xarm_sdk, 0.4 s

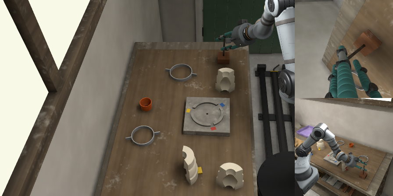R 433 -361 135, 53 -52 -67, -77 5 -64, 47. Base. Camera 493 1037 1290, 18 -65 -74, -98 -13 -12
arm.set_servo_cartesian([433.3, -361.1, 135.5, -136.4, -21.7, -112.9])
arm.set_gripper_position(312)
base.move(0.0, 0.0, 0.0)

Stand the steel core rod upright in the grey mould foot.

arm.set_servo_cartesian([434.8, -361.7, 135.1, -136.0, -21.7, -113.0])
arm.set_gripper_position(3)
